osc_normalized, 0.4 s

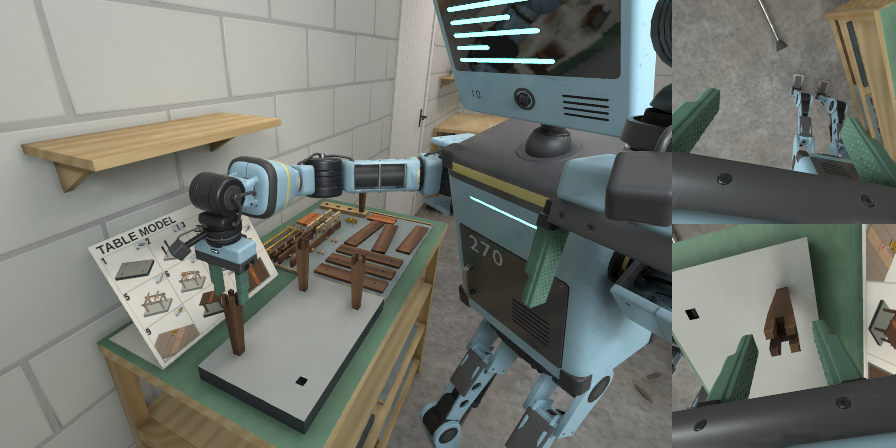R 620 -187 197, 0 0 -100, 63 -78 0, 51. L 400 318 440, 0 0 -100, 0 -100 0, 110. Base. Camera 662 416 621, -37 -83 -43, -92 40 1

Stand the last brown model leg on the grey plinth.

[-0.325, -0.323, 0.192, 0.000, 0.000, 0.000, 0.08, 0.000, 0.000, 0.000, 0.000, 0.000, 0.000, -1.00, 0.000, 0.000, 0.000]
